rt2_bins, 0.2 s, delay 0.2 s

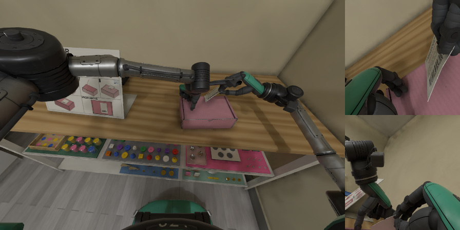R 517 -197 164, 16 84 -52, 38 43 82, 0, tips 15 39 124, 23 50 125, 6 48 125, -10 43 56, -22 42 51. L 526 -85 83, 3 -1 -100, -100 -5 -3, 41, tips 15 -18 124, 24 -74 125, 6 -74 125, -10 -40 66, -21 -39 60. Base. Head 0 41. Camera 138 0 441, 66 0 -75, 0 -100 0

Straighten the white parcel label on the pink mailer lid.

0 129 128 131 128 128 128 255 128 128 128 128 128 128 128 128 128 128 128 128 128 128 128 128 128 128 128 128 128 141 129 129 128 128 128 128 128 128 128 128 128 128 128 128 128 128 128 128 128 128
